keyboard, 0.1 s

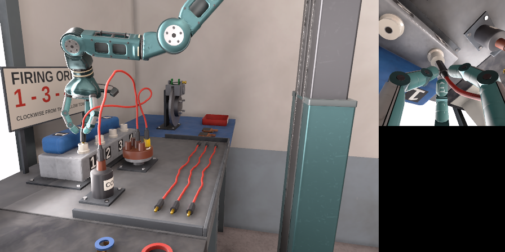R -311 184 756, -1 96 -29, 2 -29 -96, 16, tips 0 -15 153, 17 10 152, -13 7 153. Base. Camera 1130, 0 22 98, 100 -2 0

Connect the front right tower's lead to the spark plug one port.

> f1 x16 index 2 2 1 middle -1 0 1
